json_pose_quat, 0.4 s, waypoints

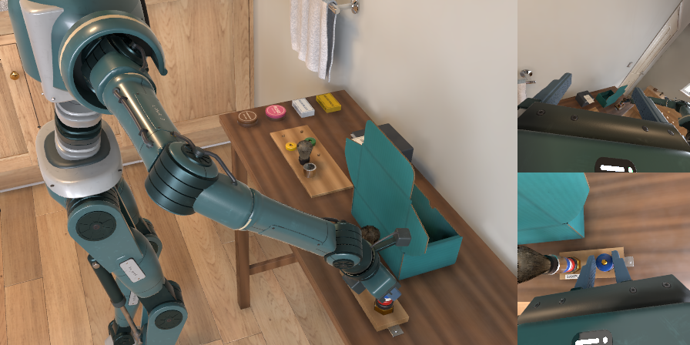R 436 -586 73, 57 7 -82, 10 -100 -1, 30. L 387 209 520, 65 -76 -7, -73 -64 23, 110. Base. Camera -71 -1198 962, 29 72 -63, 93 -38 -1
{"right": {"position": [0.436, -0.586, 0.073], "rotation": [0.021, -0.953, -0.043, -0.300], "gripper": 0.030}, "left": {"position": [0.387, 0.209, 0.520], "rotation": [0.357, 0.695, -0.226, 0.581], "gripper": 0.110}, "base": [0.000, 0.000, 0.000]}

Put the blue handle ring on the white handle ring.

{"right": {"position": [0.436, -0.586, 0.072], "rotation": [0.021, -0.953, -0.044, -0.299], "gripper": 0.041}, "left": {"position": [0.388, 0.209, 0.520]}}
